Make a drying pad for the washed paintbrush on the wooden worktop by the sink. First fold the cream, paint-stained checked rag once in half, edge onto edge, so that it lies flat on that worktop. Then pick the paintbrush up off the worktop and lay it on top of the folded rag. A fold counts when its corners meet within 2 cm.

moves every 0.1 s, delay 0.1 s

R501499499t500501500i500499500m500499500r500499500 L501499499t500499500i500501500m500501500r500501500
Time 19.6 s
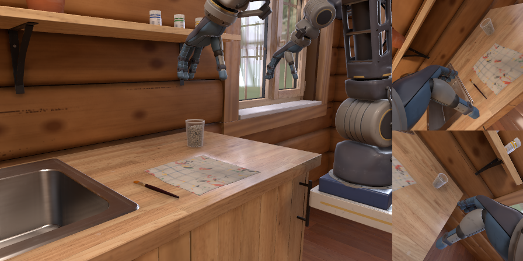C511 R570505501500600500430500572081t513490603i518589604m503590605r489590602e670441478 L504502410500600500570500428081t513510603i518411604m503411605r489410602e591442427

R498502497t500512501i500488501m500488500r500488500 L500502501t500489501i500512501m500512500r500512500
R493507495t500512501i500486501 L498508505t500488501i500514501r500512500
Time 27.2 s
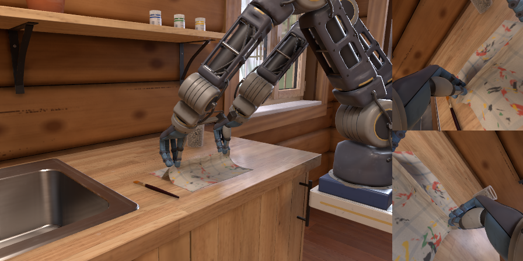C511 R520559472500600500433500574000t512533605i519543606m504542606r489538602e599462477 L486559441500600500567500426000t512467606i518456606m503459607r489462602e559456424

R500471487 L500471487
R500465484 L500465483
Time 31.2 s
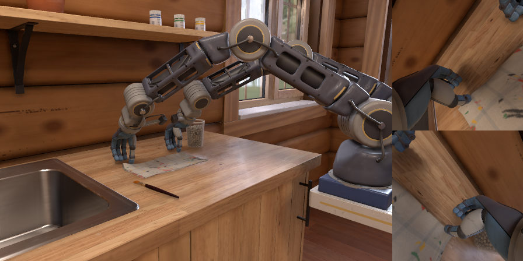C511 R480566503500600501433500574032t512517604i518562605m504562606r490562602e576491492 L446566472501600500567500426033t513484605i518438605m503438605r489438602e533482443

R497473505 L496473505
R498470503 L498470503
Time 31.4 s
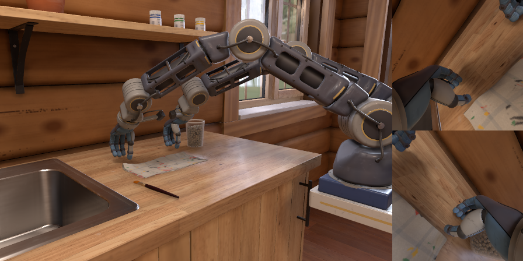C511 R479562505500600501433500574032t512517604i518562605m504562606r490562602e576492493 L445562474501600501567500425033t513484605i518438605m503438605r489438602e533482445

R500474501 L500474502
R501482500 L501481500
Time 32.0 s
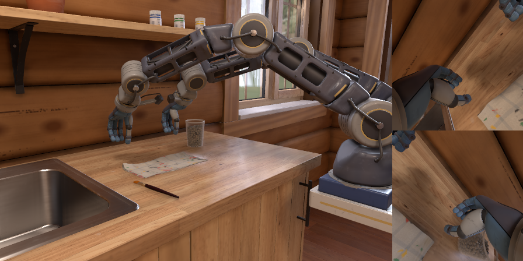C511 R478551506500600501433500574032t512517604i518562605m504562606r490562602e577489493 L444551475501600501567500426033t513484605i518438605m503438605r489438602e535479446

hold
Lt500502500i499496501m500504498r500501500
Lt500511501i498487502m500514490r500510496
Lt500520500i496479500m501524473r501525480
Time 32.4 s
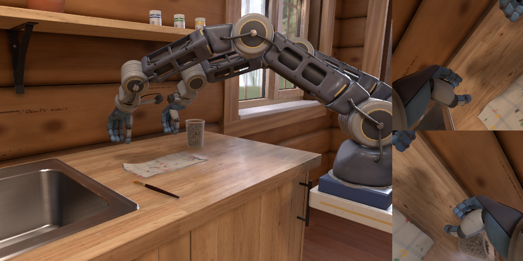C511 R478551506500600501433500574032t512517604i518562605m504562606r490562602e577489493 L444551475501600501567500425033t513484605i518437605m504439605r490438602e535479446

Lt500523498i496479497m502519466r502526464
Lt500517498m501509471r500515463
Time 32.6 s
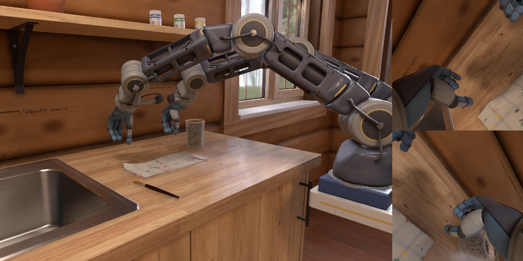C511 R478551506500600501433500574032t512517604i518562605m504562606r490562602e577489493 L444551475501600501567500425042t512494606i516425607m504454592r491451595e535479446

Lr501504476
Lm500500494r501501492
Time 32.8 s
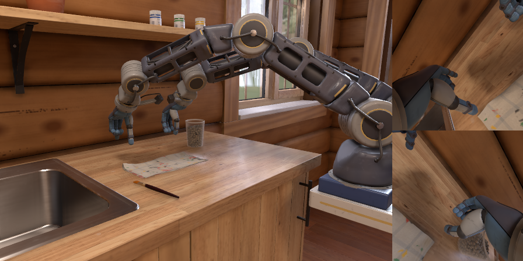C511 R478551506500600501433500574032t512517604i518562605m504562606r490562602e577489493 L444551475501600501567500425057t512507604i513413604m505463569r491466567e535479446

Li500499500m500500498r501500496
hold
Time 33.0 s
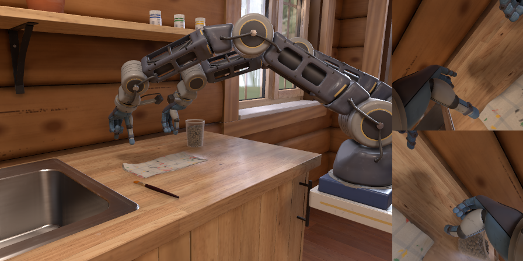C511 R478551506500600501433500574032t512517604i518562605m504562606r490562602e577489493 L444551475501600501567500425060t512510603i513412604m505463564r491467558e535479446

R502497500 L503498498500502500500t500492500i499510499
R503496500 L504498495500504501500t501486496i500516492
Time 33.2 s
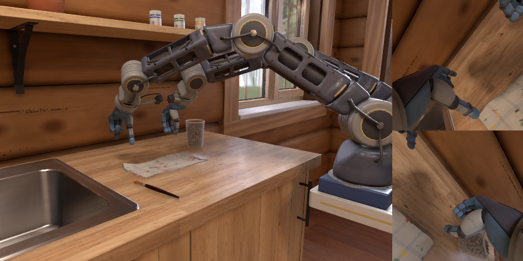C511 R478551506500600501433500574032t512517604i518562605m504562606r490562602e577489493 L444551475501600501567500425061t512511603i513411604m505463563r492467557e535479446

R504494499 L506498491500507501500t500485489i500515488
R506492499 L508499487500510500500t500488488i501511489
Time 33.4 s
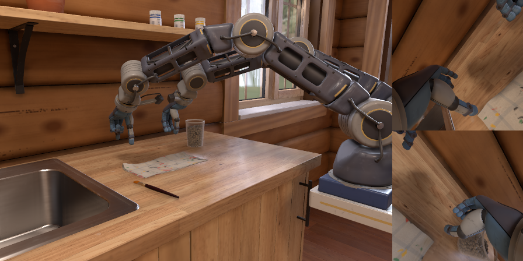C511 R478551506500600501433500574032t512517604i518562605m504562606r490562602e578489493 L444551474500600500565500424047t513502603i512423602m505463563r492466556e535478445

R507489500 L511499483500514500500t500489491i501510495
R508487500 L513499479499516500500t501489496i501510498e498501486
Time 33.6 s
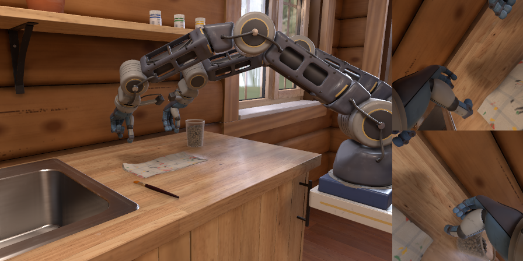C511 R479549506500600501433500574032t512517604i518562605m504562606r490562602e578487493 L446551471500600500559500419034t513493595i513431593m505463563r492466556e535478442

R509487499 L514498476499518500500t501491498i500505499e499501485
R509486500 L515499475500518500500t500496500i500504500e498502483
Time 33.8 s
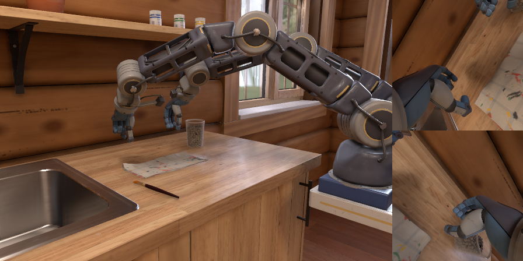C511 R480547506500600501433500574032t512517604i518562605m504562606r490562602e580485493 L448551467500600500549500413024t513486591i514437592m505463563r492466556e535478439

R509487500499500500500 L514499477500518500500t500499500
R511488500 L512499481500518500500
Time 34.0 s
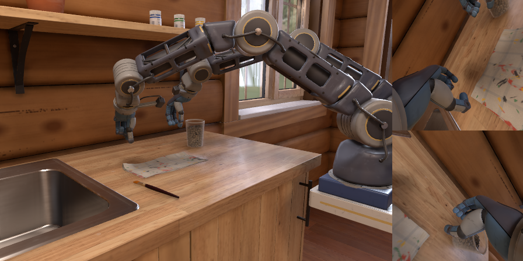C511 R482544506500600501433500574032t512517604i518562605m504562606r490562602e582482493 L451551462500600500537500407019t514482591i514439591m505463563r492466556e535478435

R512490500 L511499482500518500500t500498500
R512490500e511488505 L511500481500518500500t500499499i500502499m500500499r500500499
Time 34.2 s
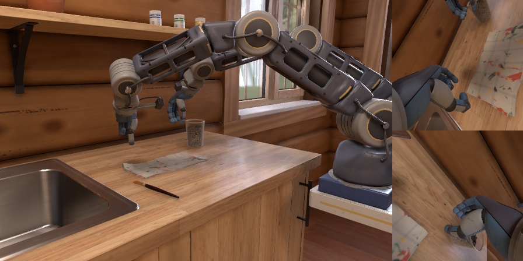C511 R484542506500600500433500574032t512517604i518562605m504562606r490562602e583479494 L453551458500600500524500403018t514482591i514441592m505463563r492466556e534479432

R513491500 L512500481500518500500t500499500i500500499
R514491500 L513500480500518500500
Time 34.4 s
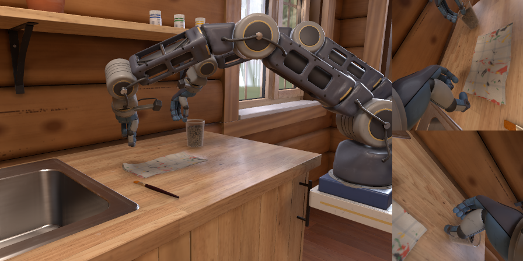C511 R486540506500600500433500574032t512517604i518562605m504562606r490562602e586477495 L456551454500600500510500401016t514481591i514441592m505463563r492466556e533481429

R515492499 L513500479500518500500i500499500
R515494500 L513499479500518500500
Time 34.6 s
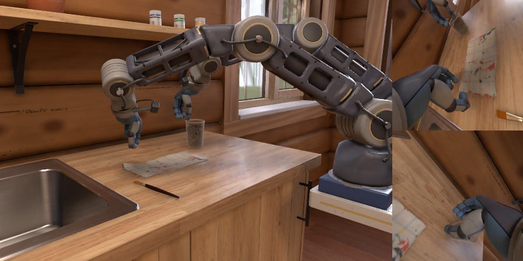C511 R489538506500600500433500574032t512517604i518562605m504562606r490562602e588474495 L458552449499600500497500400016t514481591i514441591m505463562r492466555e532483427

R515495500 L513499479500518500500
R515495500 L512500480500518499500
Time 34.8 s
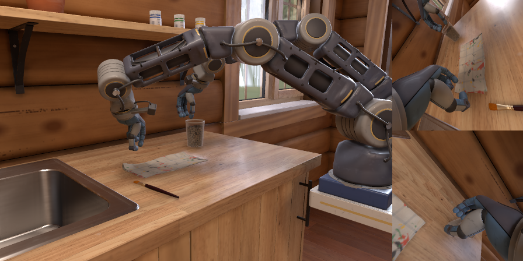C511 R492537506500600500433500574032t512517604i518562605m504562606r490562602e590471495 L461552445499600500483500401016t514481591i514441591m505463562r492466555e532484425

R515495499 L512501481500518499500
R515495499 L511501482500518500500
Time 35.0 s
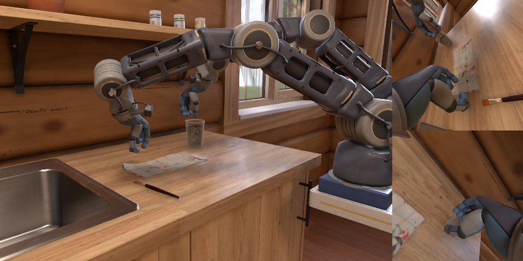C511 R495536506500600500433500574032t512517604i518562605m504562606r490562602e593468495 L463552440500600500470500405016t514481591i514441591m505463562r492466555e531486423

R515495500 L511503482500518500500
R515495500 L512507481500517500500
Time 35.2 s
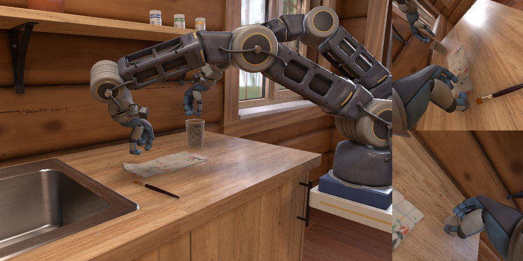C511 R498536505500600500433500574032t512517604i518562605m504562606r490562602e595466495 L465552437500600500458500409016t514481591i514441591m505463562r492466555e530488421

R515496499 L513514479500515500500
R513496499 L512522479499512500500
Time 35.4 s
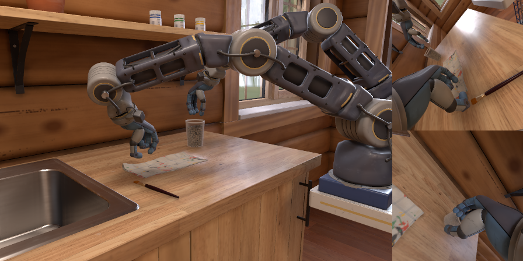C511 R501535506500600500433500574032t512517604i518562605m504562606r490562602e598463495 L467554433500600500446500416016t514481591i514441591m505463562r492466555e529489420

R510496500 L511524483499510500500
R508497500 L508520488500507500500
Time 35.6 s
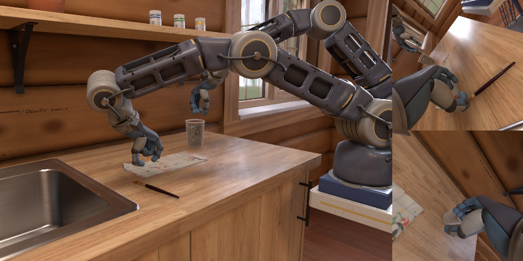C511 R504534505500600500433500574032t512517604i518562605m504562606r490562602e600461495 L470559428500600500439500421016t514481591i514441591m505463562r492466555e529491419

R506498499 L505512492500504500500
L503505496
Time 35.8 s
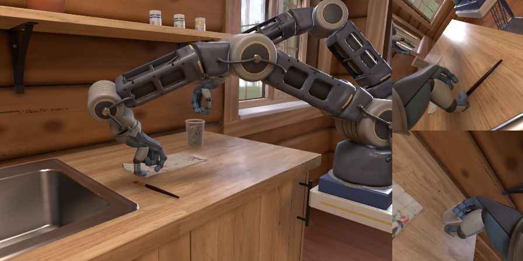C511 R505534505500600500433500574032t512517604i518562605m504562606r490562602e601460495 L471563425500600500434500425016t514481591i514441591m505463562r492466555e528492418

hold
hold
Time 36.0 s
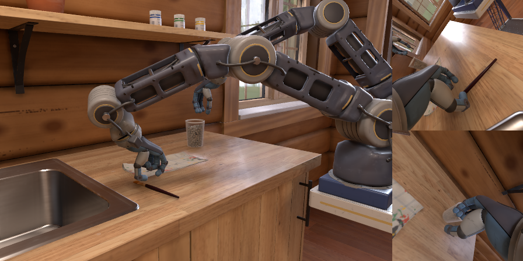C511 R506534505500600500433500574032t512517604i518562605m504562606r490562602e602460495 L472565424500600500433500426016t514481591i514441591m505463562r492466555e528493417

hold
L501504501
R501499500500500501500 L501510501
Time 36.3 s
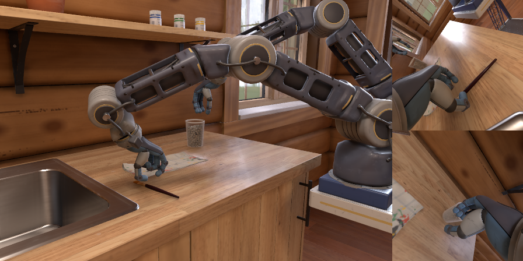C511 R506534505500600500433500574032t512517604i518562605m504562606r490562602e602460495 L472565424500600500433500426016t514481591i514441591m505463562r492466555e528493417

L501513501
L501513500501501500500
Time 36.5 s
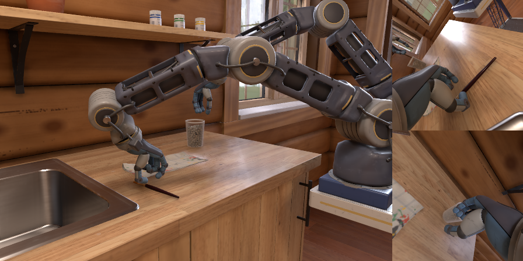C511 R505534505500600500433500574032t512517604i518562605m504562606r490562602e602460495 L472567425500600499433500426016t514481591i514441591m505463562r492466555e528494417

L501510500
L501505500
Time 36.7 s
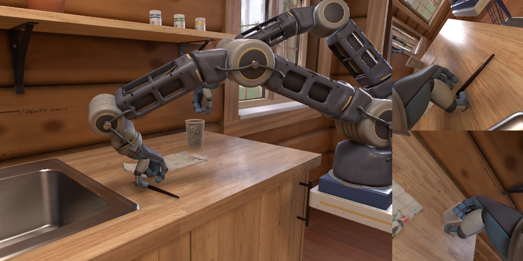C511 R505534505499600500433500574032t512517604i518562605m504562606r490562602e602460494 L472570425500600500433500426016t514481591i514441591m505463562r492466555e527496417

L501502500
hold
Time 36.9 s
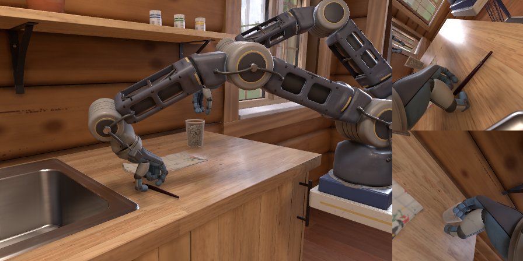C511 R505534505499600500433500574032t512517604i518562605m504562606r490562602e602460494 L472572425500600500433500426016t514481591i514441591m505463562r492466555e527496417

L501500500
hold
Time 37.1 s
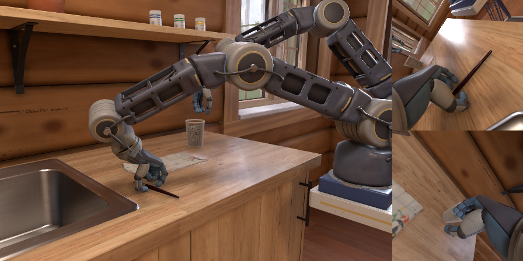C511 R505534505499600500433500574032t512517604i518562605m504562606r490562602e602460494 L472572425500600500433500426016t514481591i514441591m505463562r492466555e527497417

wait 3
L502500500
hold
hold
Lt501500500i500500501
hold
hold
L501499499t500495500i500504501
hold
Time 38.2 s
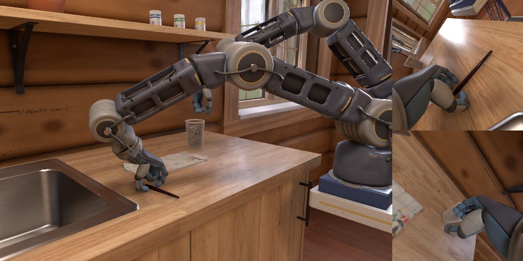C511 R505534505499600500433500574032t512517604i518562605m504562606r490562602e602460494 L472572425500600500433500426016t514481591i514441591m505463562r492466555e527496417

Li500505500m500500501
L501500500t500498500i500505500
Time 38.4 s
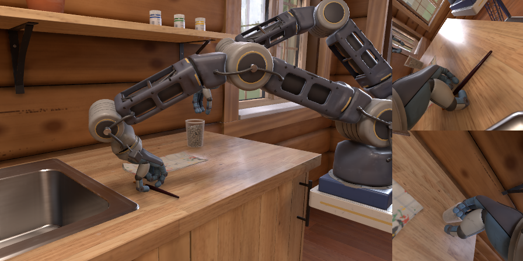C511 R505534505499600500433500574032t512517604i518562605m504562606r490562602e602460494 L472572425500600500433500426011t514477591i514444592m505463562r492466555e527497417

Lt500498500i500505500
Lt500502500i501505500
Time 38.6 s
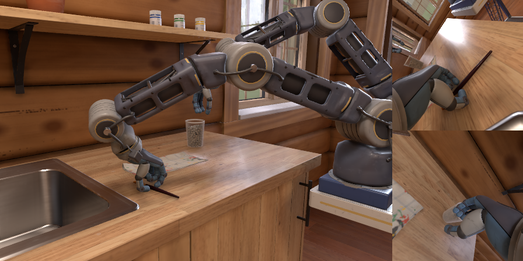C511 R505534505499600500433500574032t512517604i518562605m504562606r490562602e602460494 L472572425500600500433500426008t514476591i515447592m505463562r492466555e527497417

Lt500504500i501505500
Li501505500
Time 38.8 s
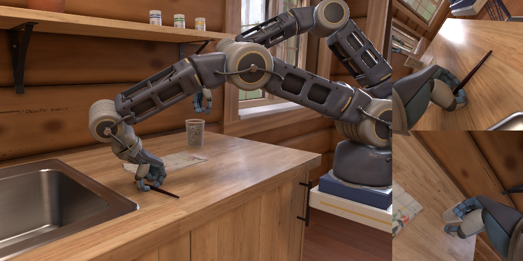C511 R505534505499600500433500574032t512517604i518562605m504562606r490562602e602460494 L472572425500600500433500426007t514476591i515450591m505463563r492466555e527497417

Li500505500
Li500504500
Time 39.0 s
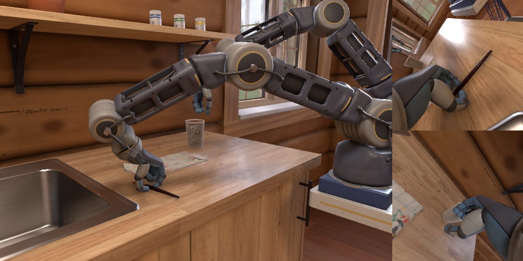C511 R505534505499600500433500574032t512517604i518562605m504562606r490562602e602460494 L472572425500600500433500426008t514478590i516453591m505463563r492466555e527497417

L501500499i500504500
Lt500497499i500501499m500500499
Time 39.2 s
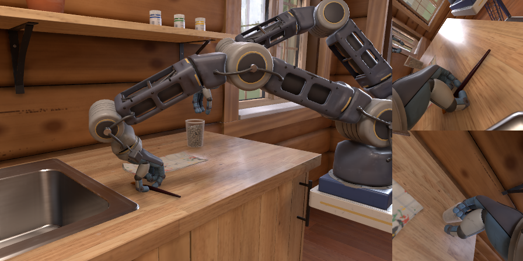C511 R505534505499600500433500574032t512517604i518562605m504562606r490562602e602460494 L472572425500600500433500426007t514479590i516455591m505463563r492466555e527497417

Lt501494498i501503498m500500497r500500498
hold
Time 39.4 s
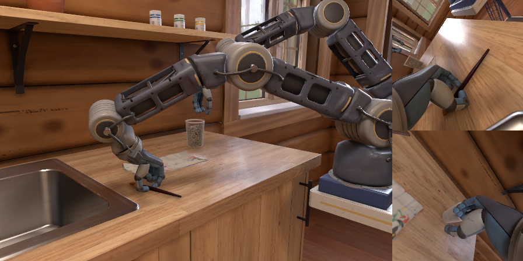C511 R505534505499600500433500574032t512517604i518562605m504562606r490562602e602460494 L472573425500600500433500426005t514477590i516456591m505463562r492466555e527497417

Lt500496499i500503499m500500497r500500497
Li500504499m500500497
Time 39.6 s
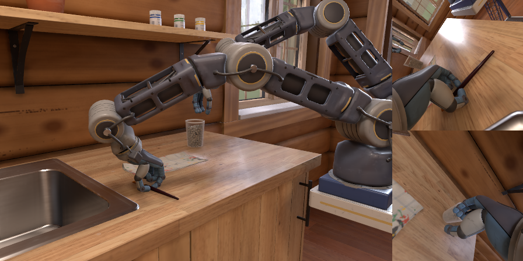C511 R505534505499600500433500574032t512517604i518562605m504562606r490562602e602460494 L472573425500600500433500426002t515474589i516456590m505463560r492466553e527497417

Lt500497499r500500498
Lm500500497r500500498
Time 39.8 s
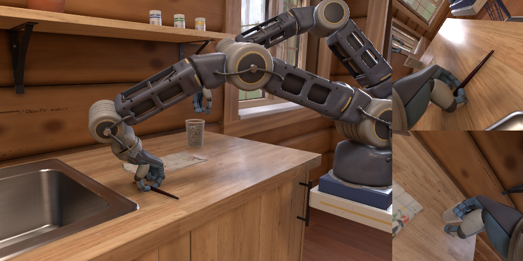C511 R505534505499600500433500574032t512517604i518562605m504562606r490562602e602460494 L472573425500600500433500426001t515474590i516457591m505463558r492466552e527497417

Lr500500498
L501497501
L502493501m500500498r500500498
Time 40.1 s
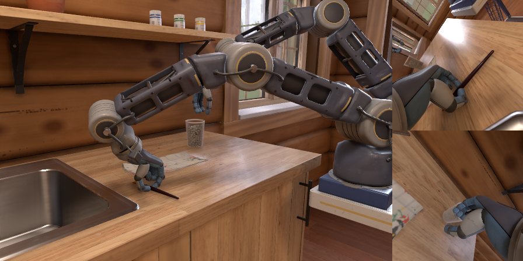C511 R505534505499600500433500574032t512517604i518562605m504562606r490562602e602460494 L472572425500600500433500426001t515474590i516457591m505463556r492466550e527497417

L502487500500499501500
L501483499500498501500i501505497m500500498r500499498
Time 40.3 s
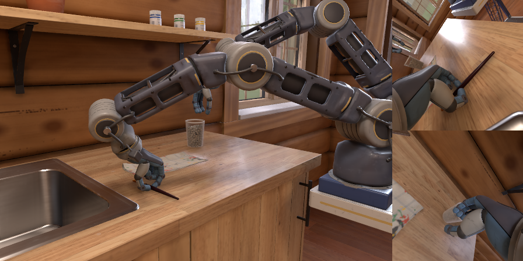C511 R505534505500600500433500574032t512517604i518562605m504562606r490562602e602460494 L472572425500600500433500426001t515474590i516456592m505463555r492466549e527496417

L501479503500497500500
L501475508500495500500
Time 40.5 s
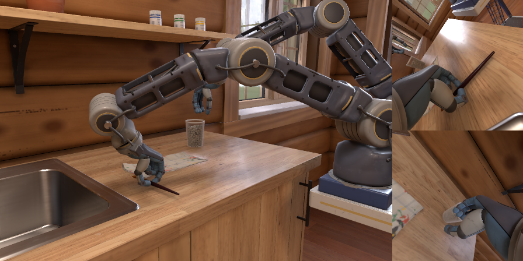C511 R505534505500600500433500574032t512517604i518562605m504562606r490562602e602460494 L472568425499600500434500425001t515474590i516456592m505463554r492466548e528494417

L502476512500491500500
L502483513500486500500t500498499m500499499r499499499
